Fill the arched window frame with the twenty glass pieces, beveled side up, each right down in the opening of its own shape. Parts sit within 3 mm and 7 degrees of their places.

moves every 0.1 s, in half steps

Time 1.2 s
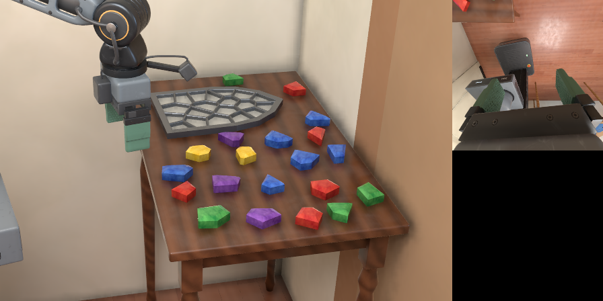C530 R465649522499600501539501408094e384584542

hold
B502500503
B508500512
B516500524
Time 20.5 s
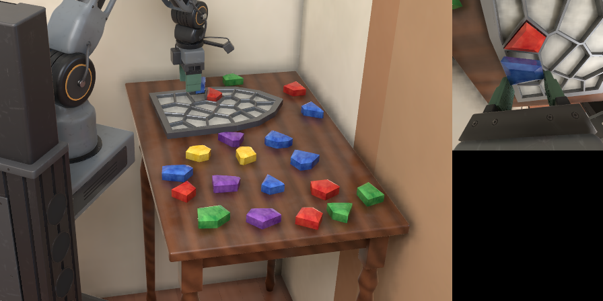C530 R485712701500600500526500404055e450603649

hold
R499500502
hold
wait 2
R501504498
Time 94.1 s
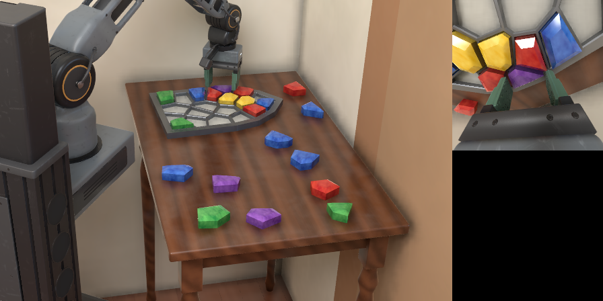C530 R506717712500600500404500527062e462618657

R504470491500496500500
R510458476500490500500
R522460449498480499500
R534472421498470499500
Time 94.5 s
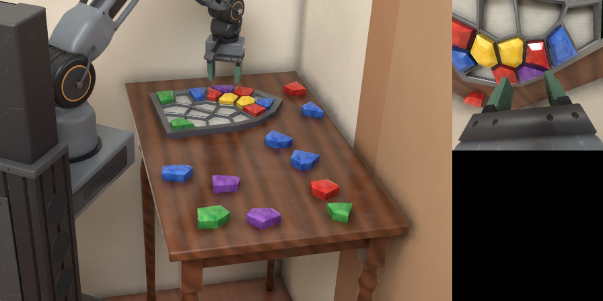C530 R507711708500600500402500521059e461613652

R544486397500462500500
R550496382500456500500
R553500377498452499500
R553500377498452499500
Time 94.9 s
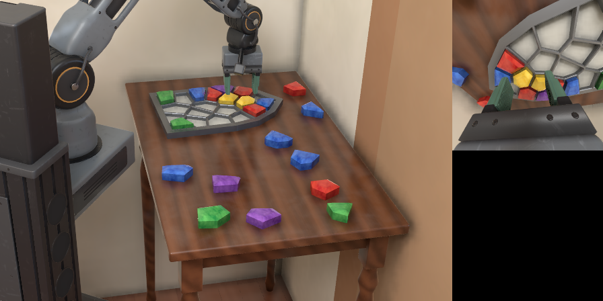C530 R519708682500600500401500487059e465606640

R553500375497452501500
R553500375497452501500
R553500377498452499500
R553500377498452499500
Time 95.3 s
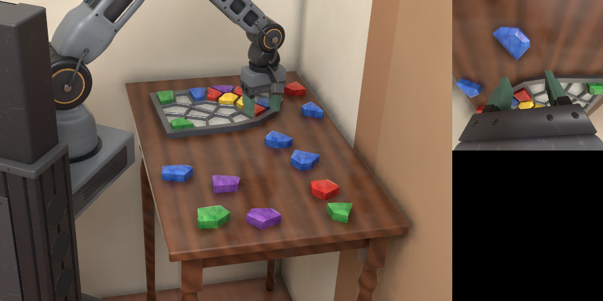C530 R531708655500600500412500453059e470604628

R553500375498454499500
R553502375498454499500
R553500375498452499500
R554500378497452501500
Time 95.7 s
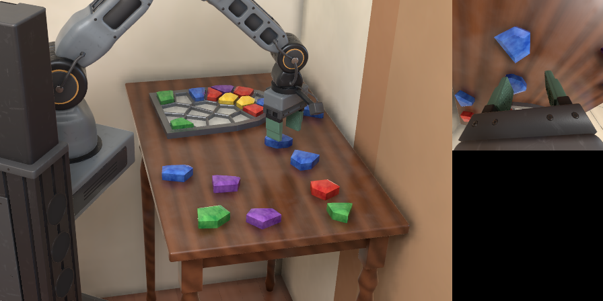C530 R542708628500600500434501425059e475606616

R554500378497452501500
R555500376498452499500
R553500375500452500500
R553502377500452500500
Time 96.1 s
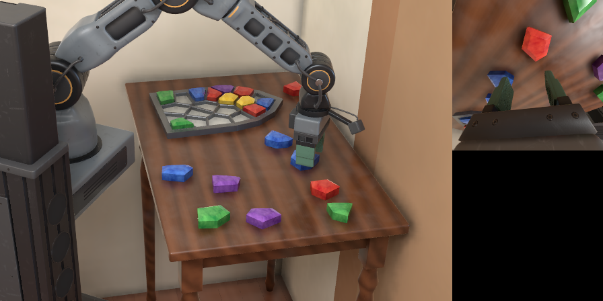C530 R553708604500600500461500408059e482613603

R554510379498454499500
R549518386498456499500
R539528408498464499500
R530532435498474499500
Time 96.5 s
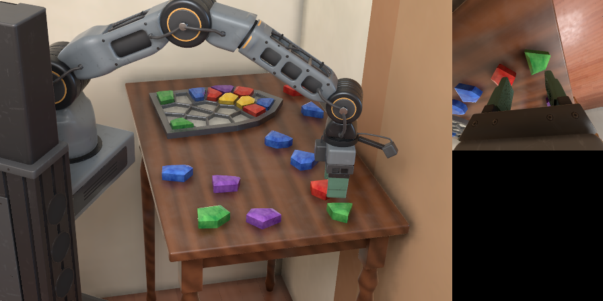C530 R563711579500600501494501400059e489625592

R518526464498486499500
R509516484498494499500
hold
hold
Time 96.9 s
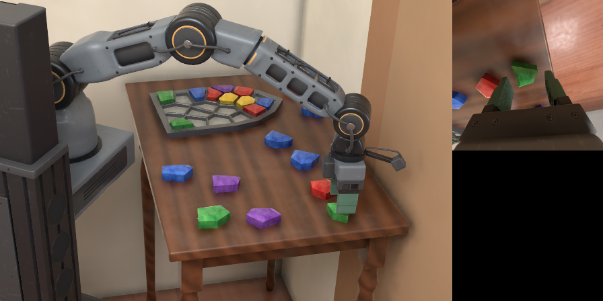C530 R567715572500600500504500400059e491631589

hold
hold
R501508503
R501518503
R499524502
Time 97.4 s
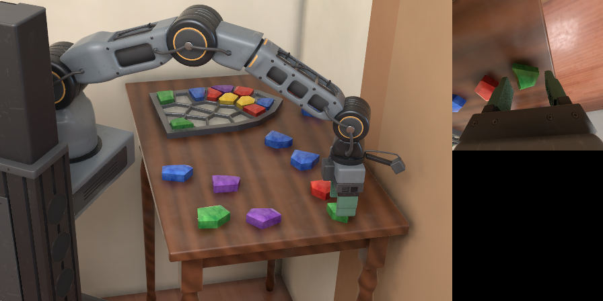C530 R567718572500600500504500400059e491632590

R500522500500502500500
R500518500
R500512500500500500478
R500506500
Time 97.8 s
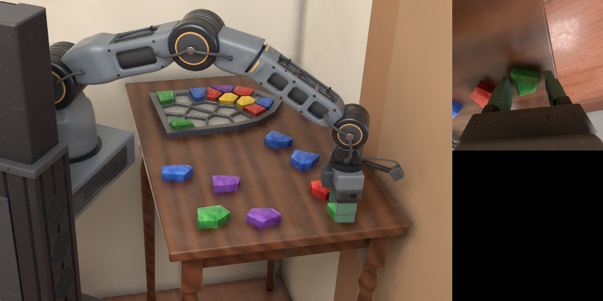C530 R567721572500600500503500400059e492634589

hold
hold
hold
hold
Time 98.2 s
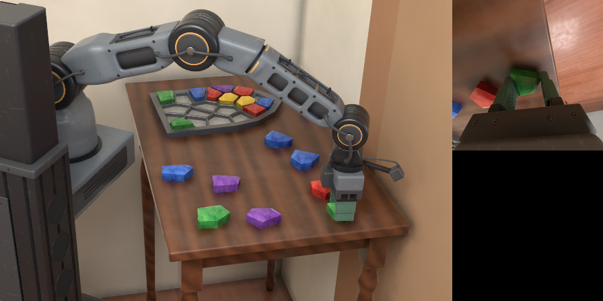C530 R567721572500600500503500400045e492634589

hold
hold
R500498500
R500492500
R500484500
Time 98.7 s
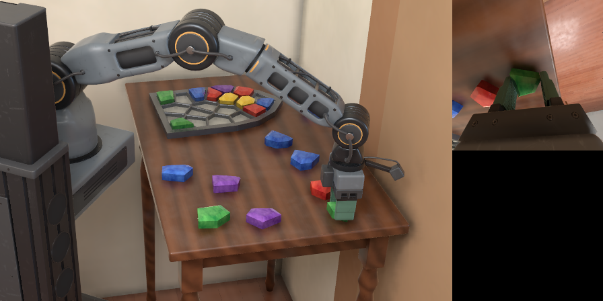C530 R567721572500600500503500400044e492634589

R500466500
R497450501
R492442508500496500500
R483446519500490500500
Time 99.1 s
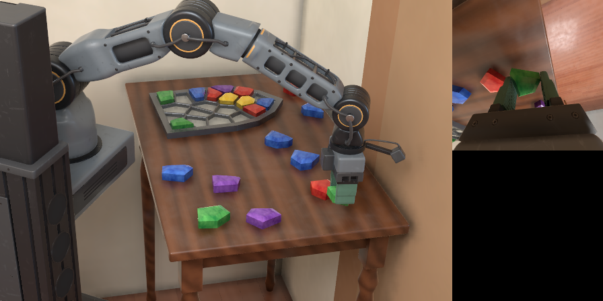C530 R566710573500600500505500400044e489628590

R466462540500480500500
R445480562499468502500
R428492582499458502500
R417498593502452501500
